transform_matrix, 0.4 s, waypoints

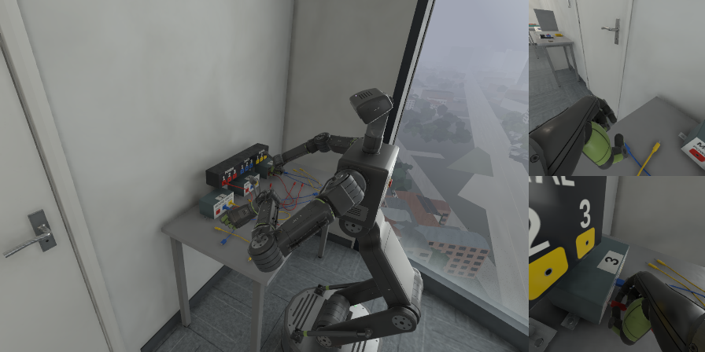R 647 -427 772, 41 0 -91, 1 -100 0, 1, tips 17 35 106, 19 57 108, 6 45 64, -10 43 57, -22 42 51. L 477 264 900, 61 -22 -76, -35 -94 0, 11, tips 18 -28 107, 18 -66 108, 7 -43 74, -10 -40 66, -21 -39 60. Base. Camera -105 1019 1609, 43 -77 -46, -86 -51 5
right matrix: 0.913 0.009 0.408 0.647 0.010 -1.000 -0.001 -0.427 0.408 0.005 -0.913 0.772; gripper: 0.001; thumb: 0.017 0.035 0.106; index: 0.019 0.057 0.108; middle: 0.006 0.045 0.064; ring: -0.010 0.043 0.057; little: -0.022 0.042 0.051
left matrix: 0.715 -0.346 0.608 0.477 -0.266 -0.938 -0.221 0.264 0.647 -0.004 -0.763 0.900; gripper: 0.011; thumb: 0.018 -0.028 0.107; index: 0.018 -0.066 0.108; middle: 0.007 -0.043 0.074; ring: -0.010 -0.040 0.066; little: -0.021 -0.039 0.060
base: 0.000 0.000 0.000

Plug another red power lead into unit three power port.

right matrix: 0.913 0.010 0.409 0.650 0.010 -1.000 0.000 -0.426 0.409 0.004 -0.913 0.773; gripper: 0.000; thumb: 0.019 0.042 0.103; index: 0.020 0.051 0.105; middle: 0.006 0.045 0.063; ring: -0.010 0.043 0.056; little: -0.021 0.041 0.051
left matrix: 0.715 -0.345 0.608 0.477 -0.266 -0.938 -0.220 0.265 0.646 -0.004 -0.763 0.899; index: 0.017 -0.065 0.107; ring: -0.010 -0.040 0.065; little: -0.021 -0.039 0.059
